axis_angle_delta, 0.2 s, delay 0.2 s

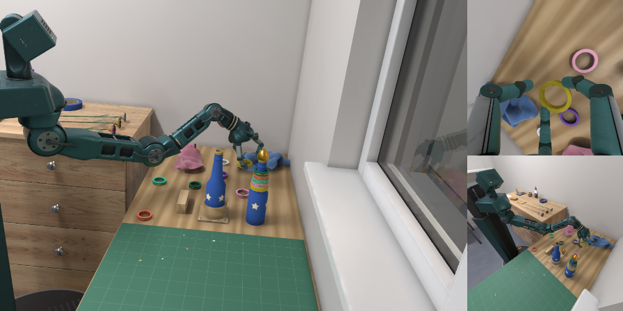R 783 -90 110, 35 -16 -92, -83 41 -39, 58, tips 0 -31 150, 35 20 152, -35 20 152. Base. Camera -141 -1241 759, 54 74 -40, 82 -56 9

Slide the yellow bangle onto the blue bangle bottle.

position: -5.9 -3.9 7.7; rotation: 0.00 0.14 -0.99 13.6; gripper: 4.3; thumb: 0.0 0.0 0.0; index: -1.1 -0.6 -0.3; middle: 1.1 -0.7 -0.3
base: 0.0 0.0 0.0
